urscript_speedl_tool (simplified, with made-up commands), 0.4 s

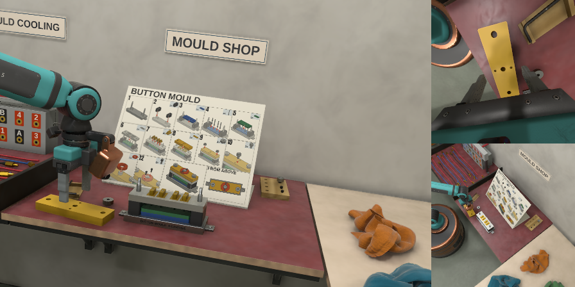R -302 386 899, 0 100 0, 28 0 96, 78. Base. Camera 444, 3 24 97, 99 -11 0

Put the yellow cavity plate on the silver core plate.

speedl(in_tool([0.002, 0.000, 0.078, 0.00, 0.00, 0.00]), a=5)
rq_move(75)
set_base([0.000, 0.000, 0.000])
